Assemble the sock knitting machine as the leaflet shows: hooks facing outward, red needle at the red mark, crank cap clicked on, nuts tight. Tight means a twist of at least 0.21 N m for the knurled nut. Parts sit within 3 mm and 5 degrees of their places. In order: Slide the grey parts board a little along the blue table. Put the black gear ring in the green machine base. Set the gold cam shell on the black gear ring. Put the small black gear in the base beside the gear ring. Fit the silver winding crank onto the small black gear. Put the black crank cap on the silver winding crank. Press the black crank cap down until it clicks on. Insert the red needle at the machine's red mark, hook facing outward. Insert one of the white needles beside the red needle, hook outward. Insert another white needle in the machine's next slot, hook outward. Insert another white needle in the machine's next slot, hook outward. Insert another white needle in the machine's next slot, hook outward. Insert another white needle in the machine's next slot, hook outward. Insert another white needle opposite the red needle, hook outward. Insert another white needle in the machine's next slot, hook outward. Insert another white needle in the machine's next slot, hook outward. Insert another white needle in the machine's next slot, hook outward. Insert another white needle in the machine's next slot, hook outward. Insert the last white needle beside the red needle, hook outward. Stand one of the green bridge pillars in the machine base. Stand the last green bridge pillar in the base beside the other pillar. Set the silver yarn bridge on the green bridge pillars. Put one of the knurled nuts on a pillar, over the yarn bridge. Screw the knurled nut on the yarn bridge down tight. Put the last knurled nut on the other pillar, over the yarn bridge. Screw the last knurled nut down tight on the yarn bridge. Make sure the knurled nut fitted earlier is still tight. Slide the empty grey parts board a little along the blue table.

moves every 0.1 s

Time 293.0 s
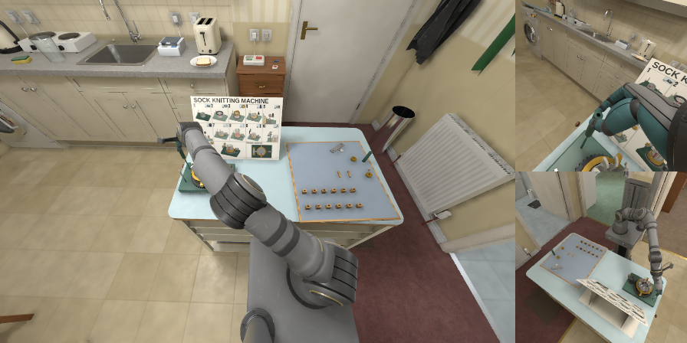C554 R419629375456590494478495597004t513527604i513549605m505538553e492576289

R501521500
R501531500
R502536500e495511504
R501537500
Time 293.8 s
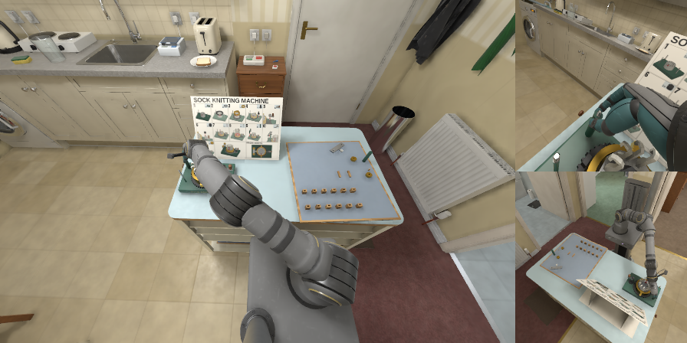C554 R419648375456590494478495597004t513527604i513549605m505538553e490582292

hold
R501502500
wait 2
Rt501508498i502492497
Rt499500500i500499500
Rt500499500i500501500
Rt500499500i499501500
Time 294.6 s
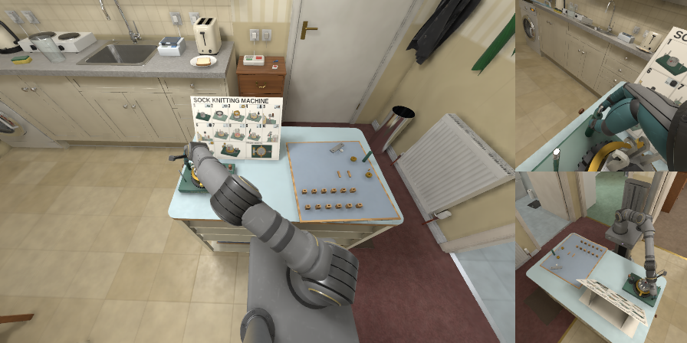C554 R419650375456590494478495597007t513525604i513551606m505538553e490582292

Rt500498500i500502500
Rt500497500i500502500
Rt500493500i500508500m500498503
Rt500495500m500499503
Rt500498500m500499506
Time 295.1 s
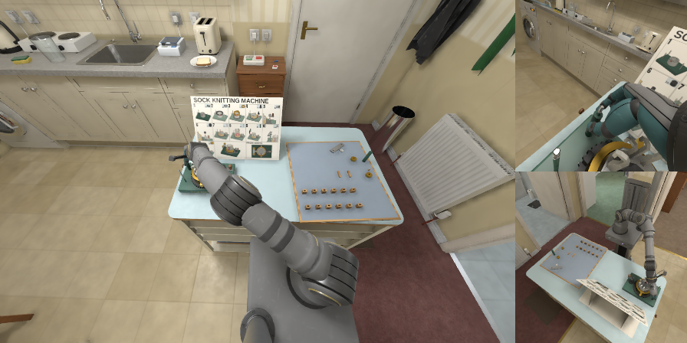C554 R419650375456590494478495597015t513520604i513558606m505537555e490582292

Rm500500505
Rm500500505
Rm500500502
R501493500m500500502
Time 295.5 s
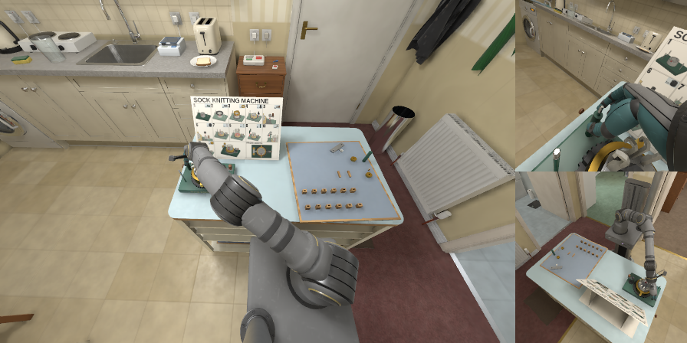C554 R419650375456590494478495597016t513520604i513560606m505536560e490582292

R502482500m500500502
R506469501
R513459501500501500500
R527461502500503499500
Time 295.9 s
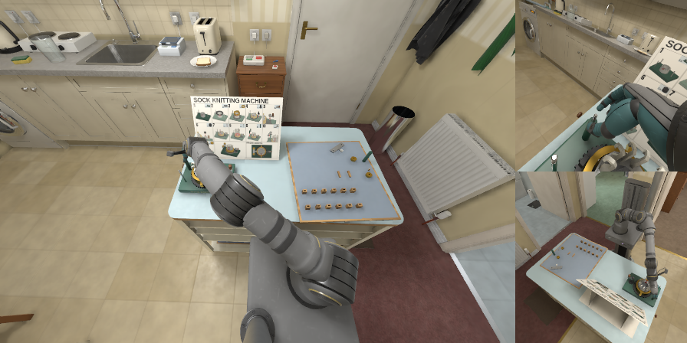C554 R421642375456589494478495597015t513520604i513560606m505536562e491579291

R544473503500506499500
R561486504500508498500e522465489
R574496506500510498500e527465492
R581501506499510497500
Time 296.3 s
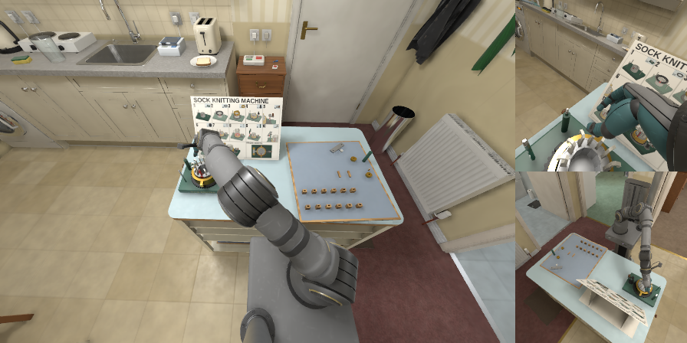C554 R437636376457590498486495599015t513520604i513560606m505536562e498567287

R584504506499511497500
R585504505499511497500
R585505505499511497500
R585504506499511497500
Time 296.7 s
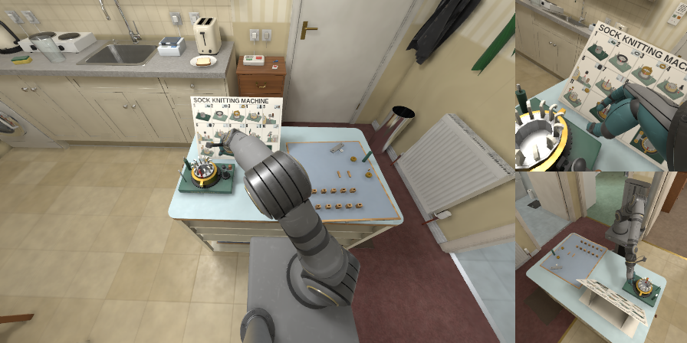C554 R464637378459591503498496600015t513520604i513560606m505536562e510557287

R585505506499510497500
R585504506499511498500e536486502
R585504506499511498500e533489502
R584504506499511498500e529492501
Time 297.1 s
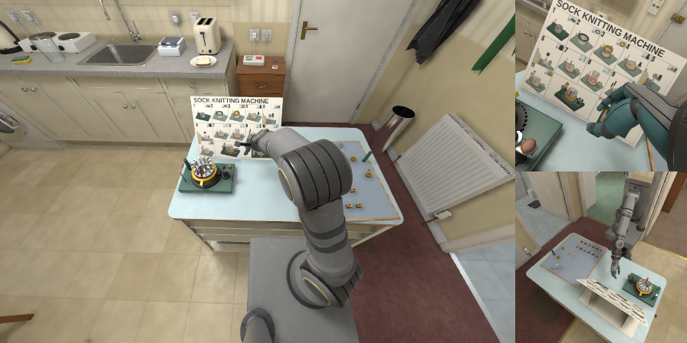C554 R491638380462592507510497599015t513520604i513560606m505536562e522552288

R584505506499511497500e526494502
R584505505499510497500e523496503
R584505505499511497500
R585504506499511498500
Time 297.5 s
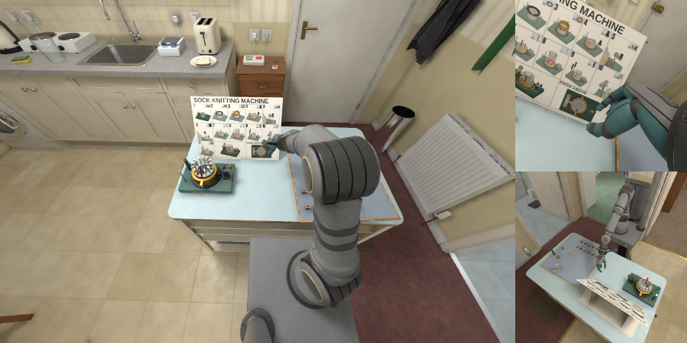C554 R519640382465593510521497598015t513520604i513560606m505536562e531551289

R584504506499511498500
R584504506499511498500
R584504506499511498500
R584504506499511498500
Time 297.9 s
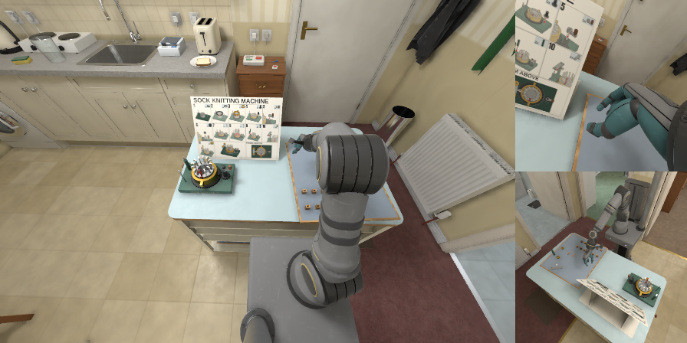C554 R546641384469594513533498594015t513520604i513560606m505536562e536552292

R584504506499511498500e513513522
R584504506498511498500
R584504506498511498500
R584504506498511498500
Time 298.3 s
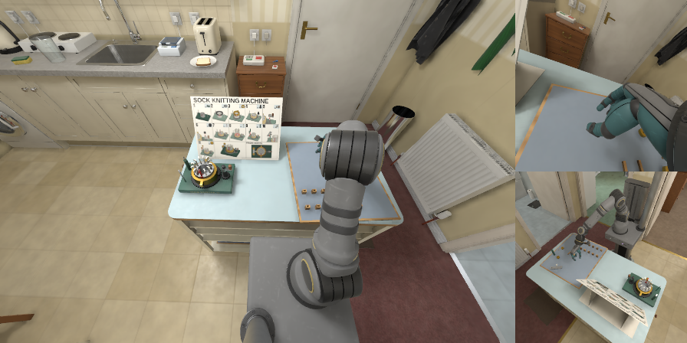C554 R573642386472595515545499590015t513520604i513560606m505536562e541557300

R584504506499511498500
R583504506499511498500
R583504506499511498500
R583504506499511498500e532535525
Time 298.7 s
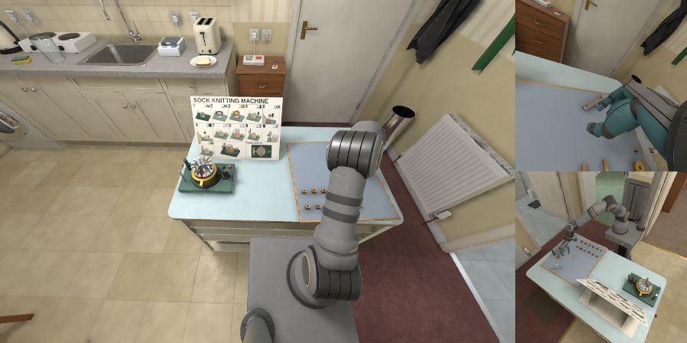C554 R601644388476596516555500583015t513520604i513560606m505536562e549565309

R583504506499511498500e536540523
R582504506499511498500e539544519
R578504506499511498500
R564508505499509498500
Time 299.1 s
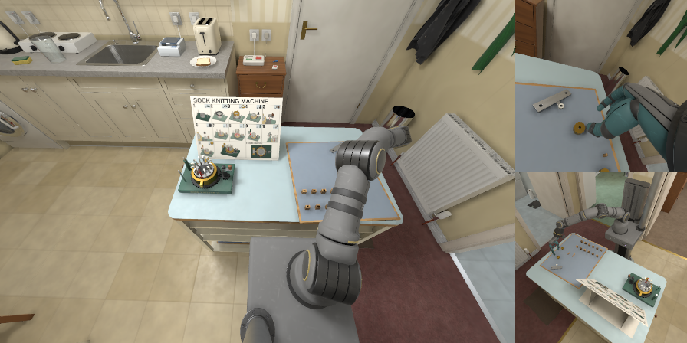C554 R628645390479596517565500576015t513520604i513560606m505536562e562579315

R542514503
R522515502
hold
R503505501
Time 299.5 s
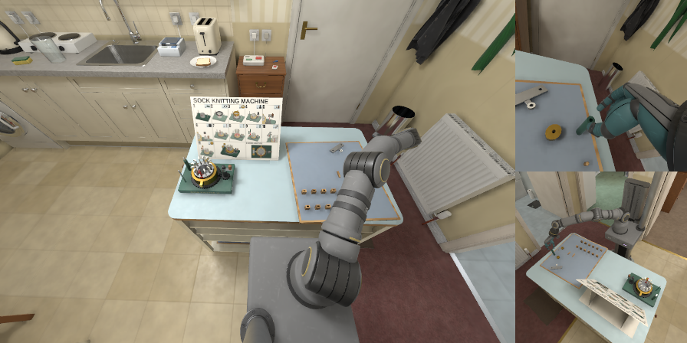C554 R639650391481597517568500573015t513520604i513560606m505536562e570588316

hold
hold
hold
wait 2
R499499500
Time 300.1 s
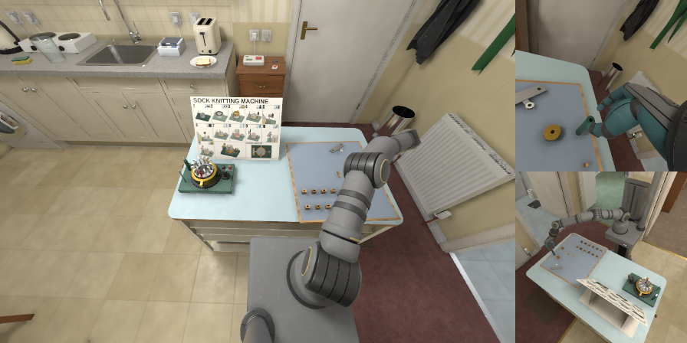C554 R639650391481597518568500573015t513520604i513560606m505536562e570588316

R498499500
hold
R499500500
hold
hold
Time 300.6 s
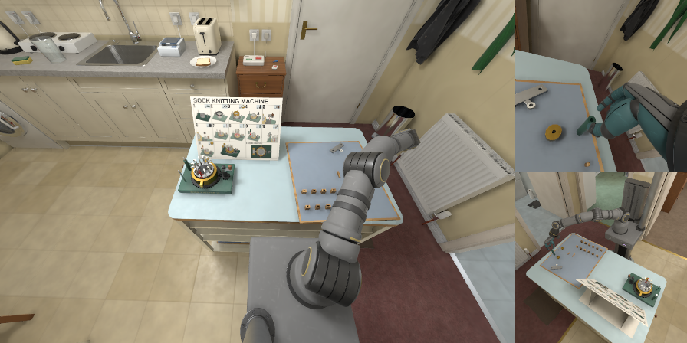C554 R638650391481597518568500573015t513520604i513560606m505536562e569588316

R499505500
R498511500
R498515501
R499515500
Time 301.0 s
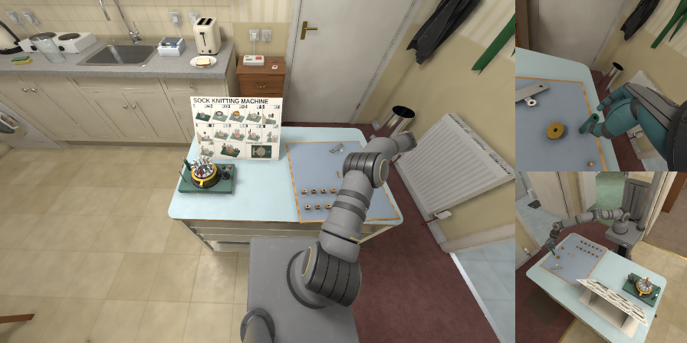C554 R638653391482597518568500573015t513520604i513560606m505536562e570589316

R500511500500501500500
hold
hold
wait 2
Rt500505500i500494499
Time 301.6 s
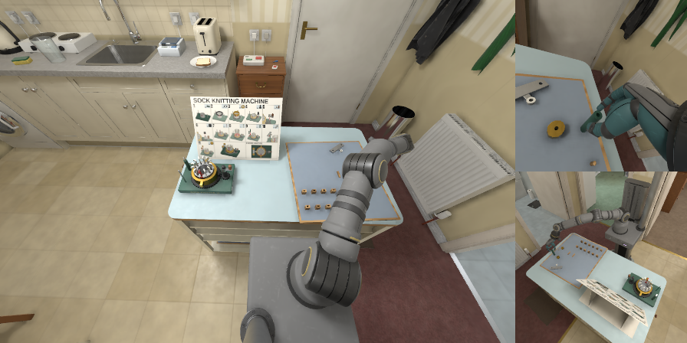C554 R638656391482597518569500572015t513520604i513560606m505536562e570590317

Rt500510500
Rt500504500i500495500
Rt500503500i500497500
Rt500503500i500496500
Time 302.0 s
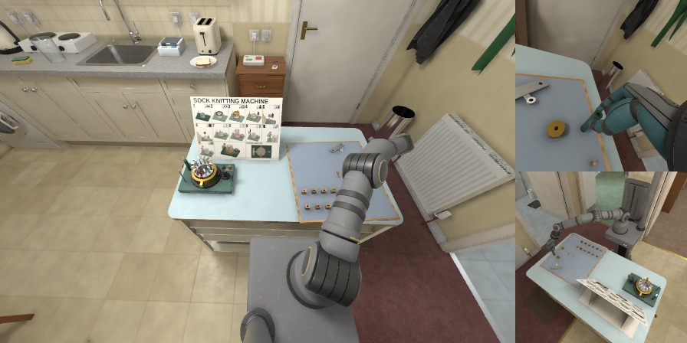C554 R638656391482597518569500572006t513526604i513554605m505536562e570590317

Ri500495500
Rt501504499i501495499m500500499
Rt501509497i502490497m500500497
Rt501513495i502488495
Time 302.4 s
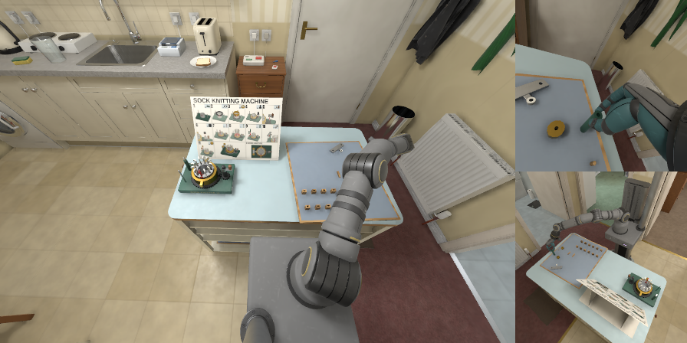C554 R638656391482597518569500572004t513527604i514551605m505536560e570590317

Rt501513495m500500497
R500495500t501515495i502486495m500500497
R500486500
R495479499500499500500t502515495m500500497
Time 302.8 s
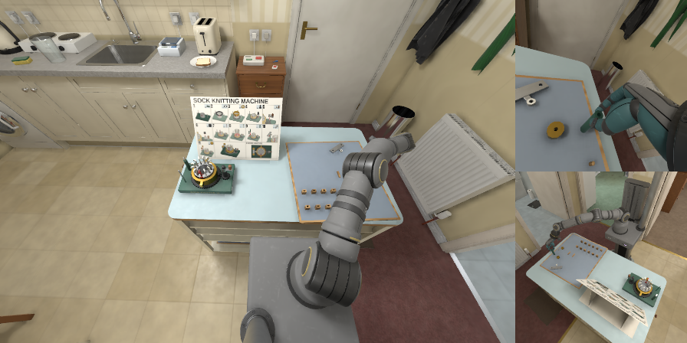C554 R638653391482597518569500572003t512528604i514551605m505537557e570589317

R486476498500497500500i502485494
R469478495500494500500t502515495m500500497
R449481493500490500500e466460493
R433485490500487500500e460455488
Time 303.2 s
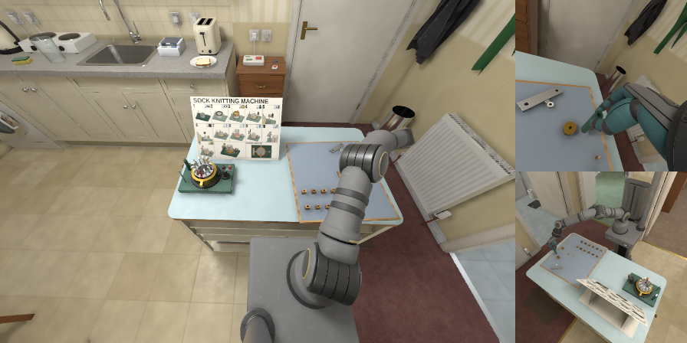C554 R627646389481597517564499577003t512528604i513551605m506537554e563580315

R423487488499484500500m500501499e459454483
R419489487499483501500e461456477
R417489487499483501500
R417489487499483501500
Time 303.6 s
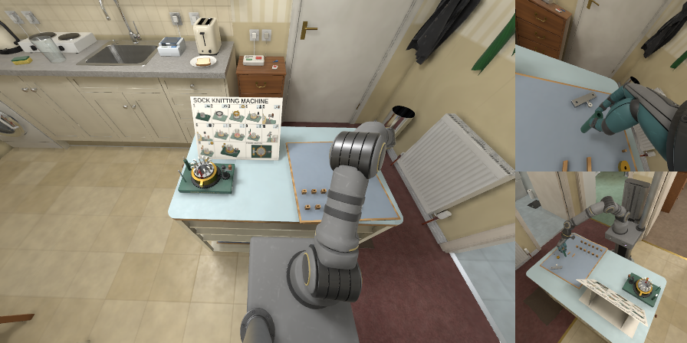C554 R601643385478597513549499587003t512528604i513551605m506538553e551565309

R416489487499483501500
R417489487499483500500
R417489487499483500500
R417489487500483500500
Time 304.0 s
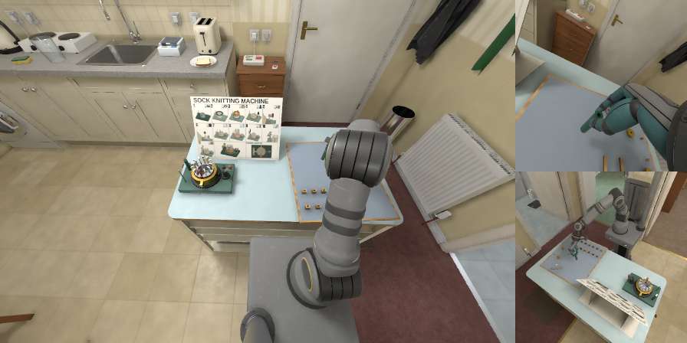C554 R574639381476597509532499595003t512528604i513551605m506538553e542555298

R418488487500483501500
R418488487500483501500
R418488487499484501500
R418489487499484500500
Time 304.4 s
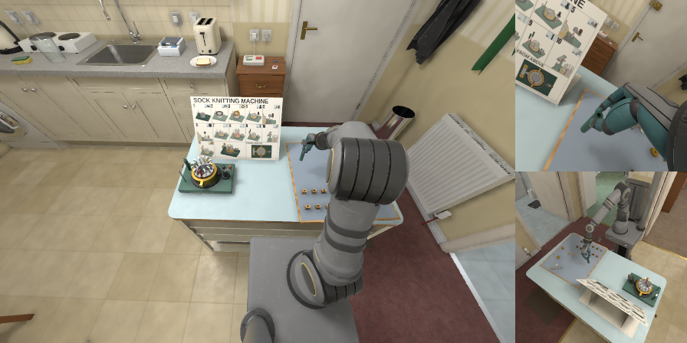C554 R547635377475597504514499599003t512528604i513551605m506538553e538549287

R418489488499484500500
R418489488500483500500
R418489488500483501500
R418488488500483501500
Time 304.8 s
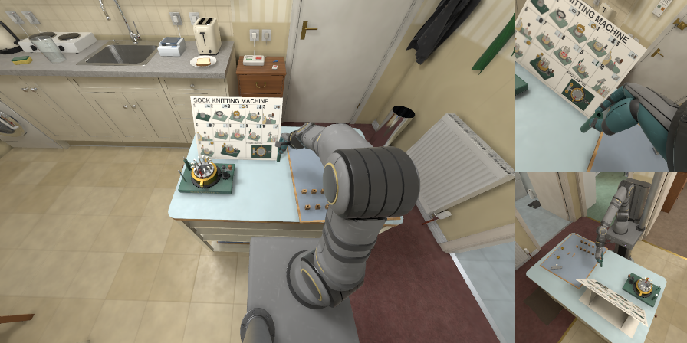C554 R521632373475597499495499600003t512528604i513551605m506538553e535547281

R418488487500484501500
R418488487500484500500e483501495
R418488487500484500500
R418488487500483500500
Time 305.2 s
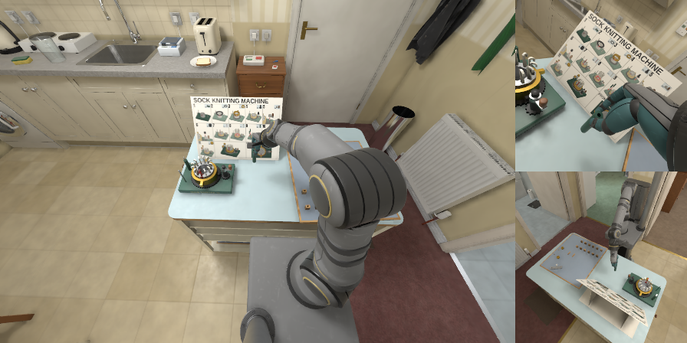C554 R494628369476597495477500597003t512528604i513551605m506538553e530547279

R419488487500483501500
R419488487500484501500
R418488487500484501500
R418488488500484500500
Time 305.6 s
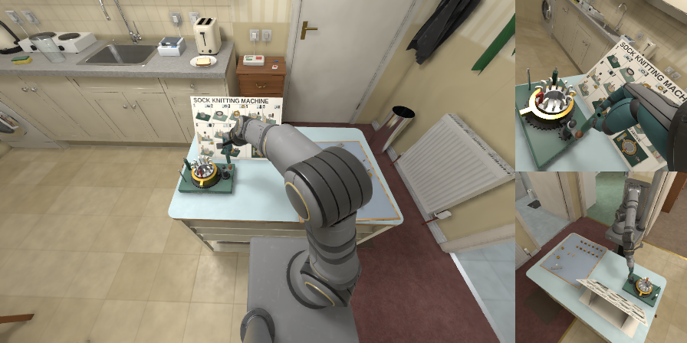C554 R467624365477597490460500591003t512528604i513551605m506538553e523549281

R418489487500483500500
R418489487500484501500
R418489487500484501500e463524512
R421491488500484501500e461528513
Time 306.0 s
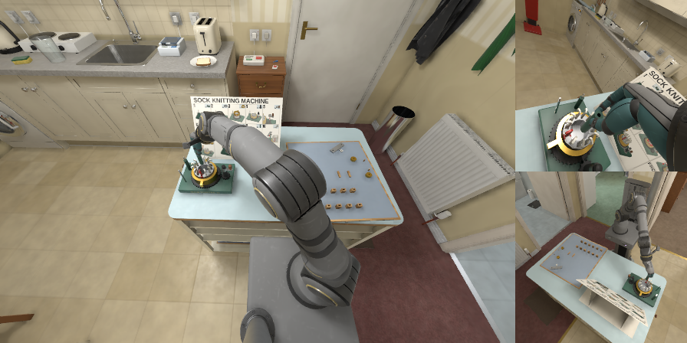C554 R440621361479597486444500583003t512528604i513551605m506538553e512555284

R424495488500485501500
R437504490500487501500
R456513493500491501500
R476516496
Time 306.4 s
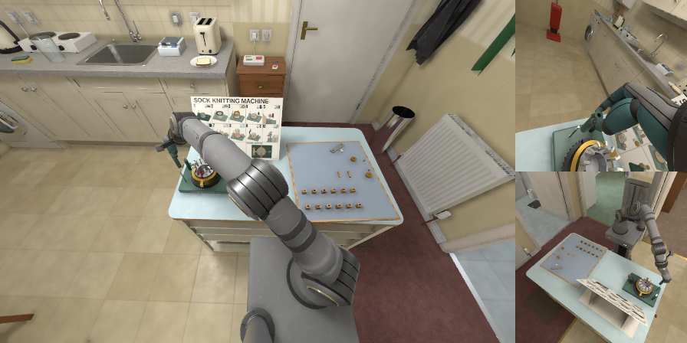C554 R421623357482597483433501574003t512528604i513551605m506538553e501566289

R490512499
hold
hold
hold
hold
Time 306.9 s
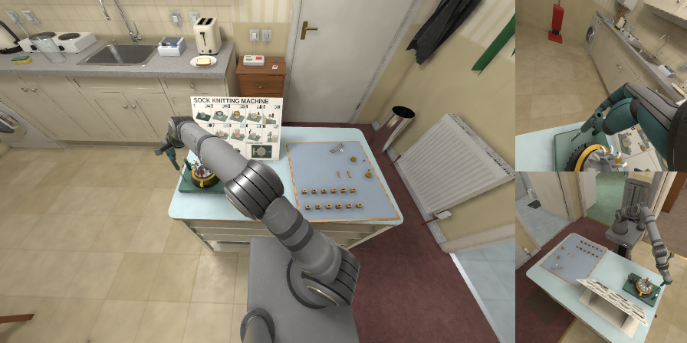C554 R419625357481597483432500574003t512528604i513551605m506538553e499568290

hold
Rt503516495m500500499
hold
R502498500
hold
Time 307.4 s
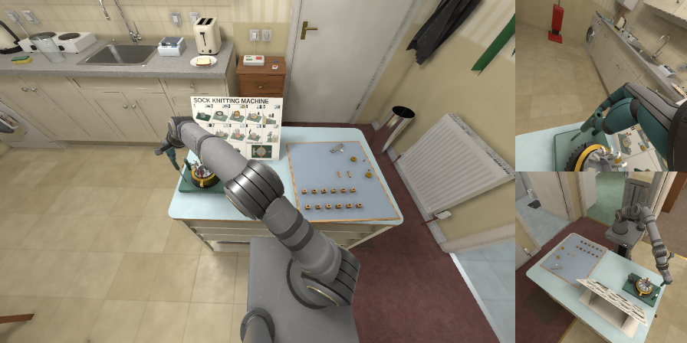C554 R419625357481597483432500574003t513528604i513551605m506538552e499568290

hold
R502499501500499500500
hold
hold
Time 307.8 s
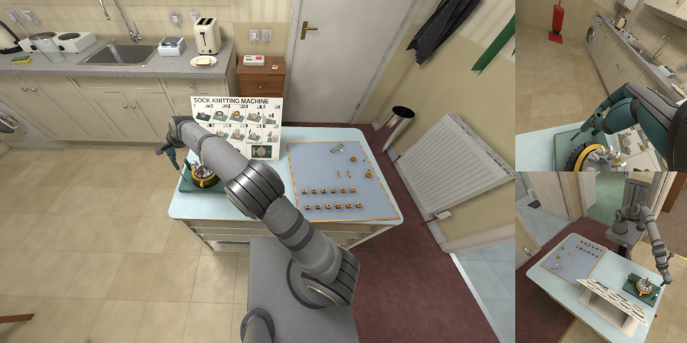C554 R419625357481597483432500573003t513528604i513551605m506538552e499568290

R501501499501500500500
R500502498502500500500
R500503498
R501503499
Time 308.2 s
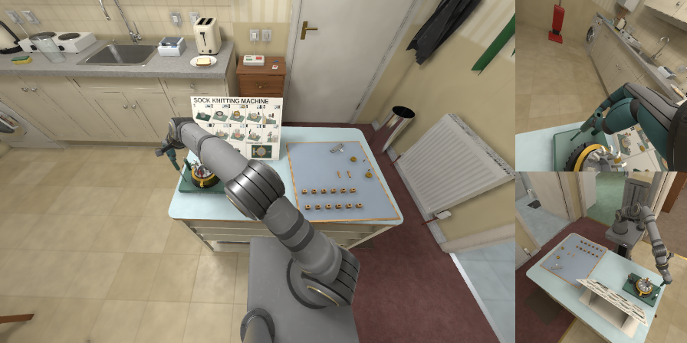C554 R419626357481597484432499573003t513528604i513551605m506538552e499567290

R501503500
R501503500
R501504500
R501504500
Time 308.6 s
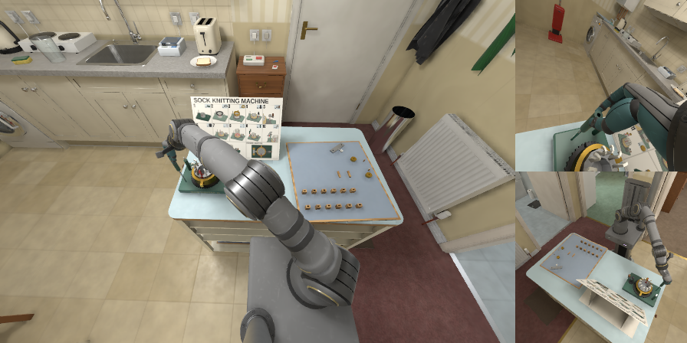C554 R419627357481597485432499573003t513528604i513551605m506538552e499567290

R501504500
R501504501
R501503501
hold
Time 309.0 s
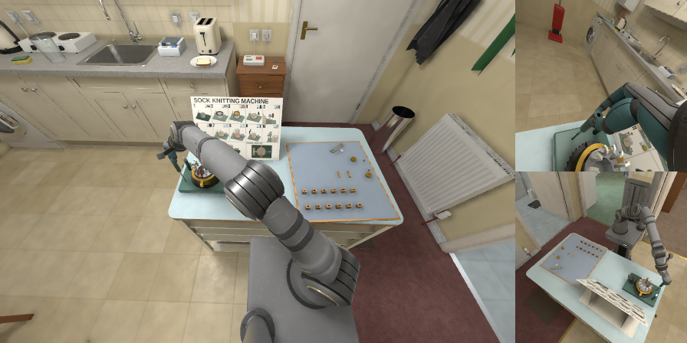C554 R419628357482597485432499573003t513528604i513551605m506538552e499568290

R501500500
hold
hold
Rt501516494
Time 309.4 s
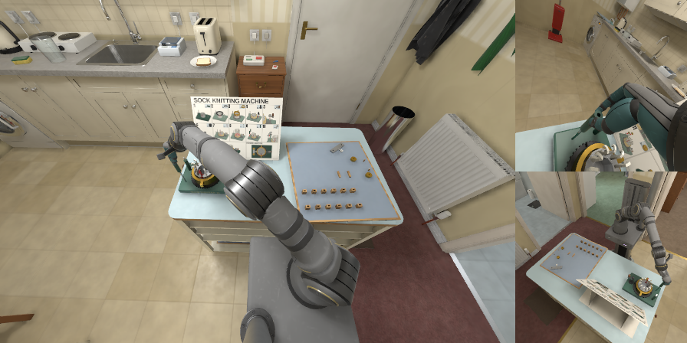C554 R419629357481597485432499573003t513528604i513551605m506538552e499568290

R501505500
R501515500
R501526500
R501533501
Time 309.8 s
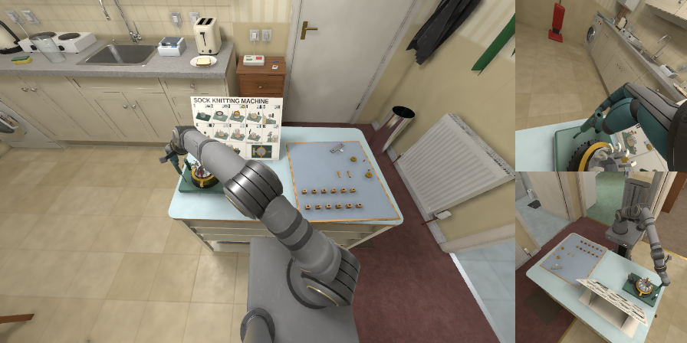C554 R419634357481597484432499573003t513528604i513551605m506538552e499569291

R502537501
R502539500
R501535500
R501530500
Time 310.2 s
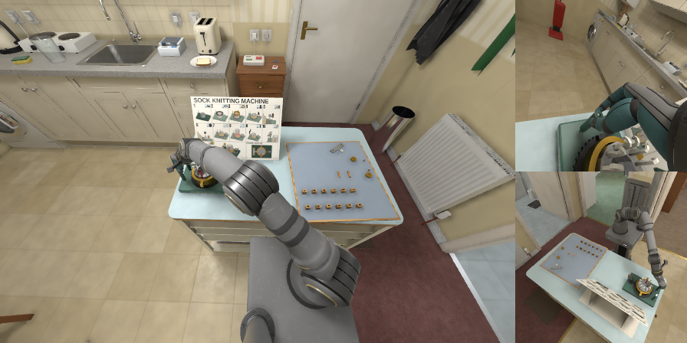C554 R419646357482597484432499573003t513528604i513551605m506537552e498572293

R501521500
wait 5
Rt501512496i502489496
Rt500504499i500496499
Rt500499500i500501500
Rt500499500i500501500
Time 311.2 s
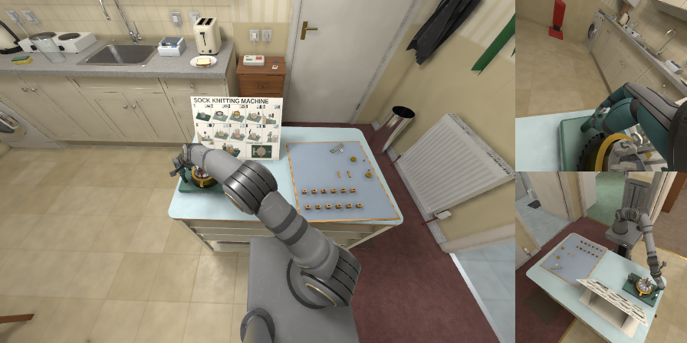C554 R419650357481597485432499573005t513527604i513553605m506537552e497574295

Rt500498500i500501500
Rt500498500i500502500
Rt500495500i500504500m500500502
Ri500504500m500499505
Rm500498506
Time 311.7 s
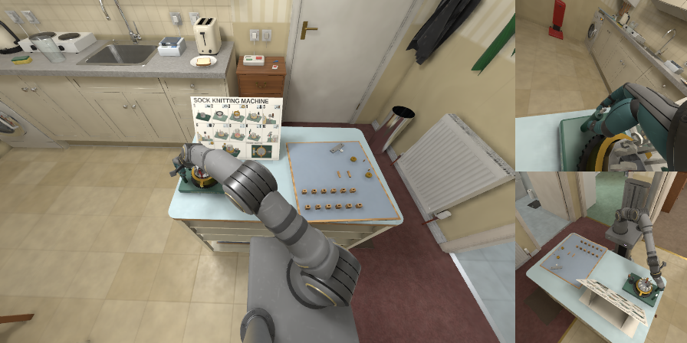C554 R419650357482597485432499573012t513522604i513557605m506537556e497574295

Rm500499506
Rt500499500m500500505
hold
R501497501
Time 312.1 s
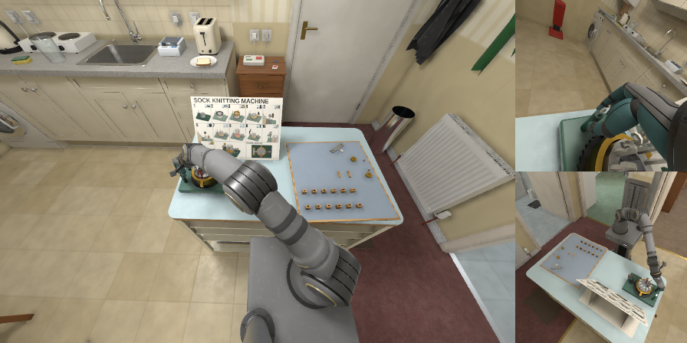C554 R419650357481597485432499573013t513521604i513558605m506536561e497574295

R501489501
R501480501
R501481500
hold
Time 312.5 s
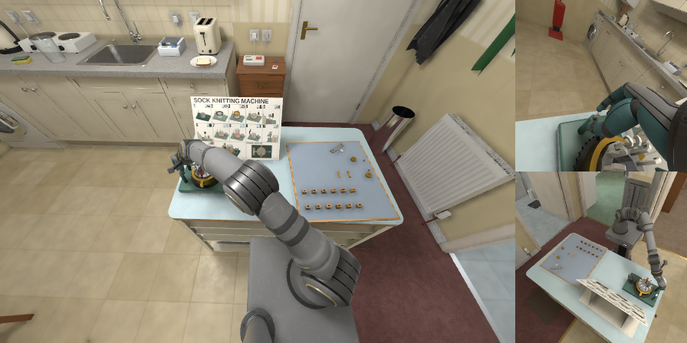C554 R419645357481597485432498573013t513521604i513558605m506536562e498572294

hold
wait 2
Rt500499500i500501500
Rt500492501i499509501
Rt500481501i499520501
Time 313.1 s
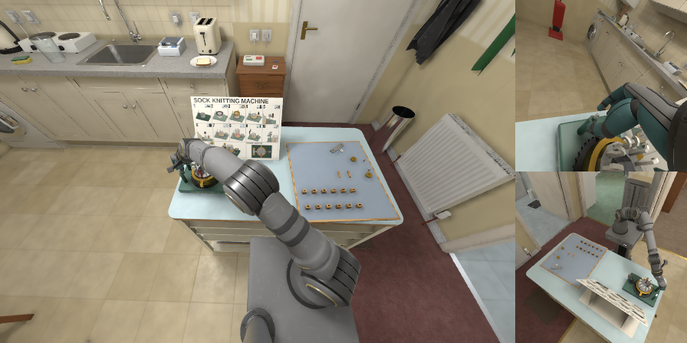C554 R419645357481597485432499573020t512517605i512563606m506536562e498572294

Rt500474500i500524500
Rt500476498i501521498
Ri501512497
hold
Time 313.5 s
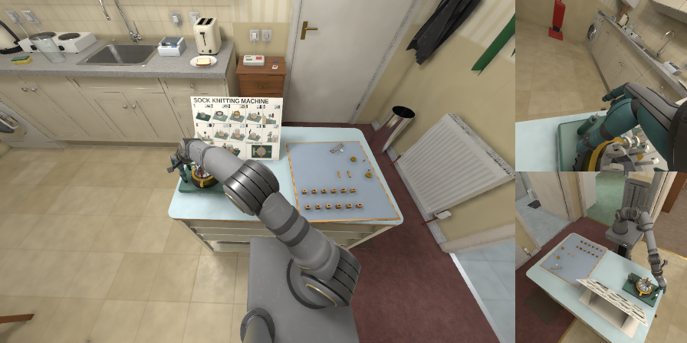C554 R419645357481597485432499573058t512491604i513588604m506536562e498572294

hold
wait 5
R504489501t501508501i500491500
R509479502501500499500t501512497i500484492
R524470507502501498500t500515490i500484487
